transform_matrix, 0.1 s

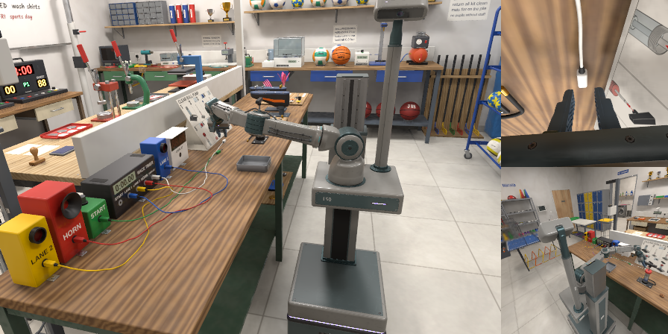R -268 -662 50, -55 -5 -83, 9 -100 -1, 25. Base. Camera 1436 -24 618, -89 -25 -39, -26 97 -4
matrix: 0.831 0.093 -0.549 -0.268 0.081 -0.996 -0.046 -0.662 -0.551 -0.006 -0.835 0.050; gripper: 0.025
base: 0.000 0.000 0.000

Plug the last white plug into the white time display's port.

matrix: 0.834 0.043 -0.551 -0.278 0.040 -0.999 -0.018 -0.662 -0.551 -0.006 -0.834 0.029
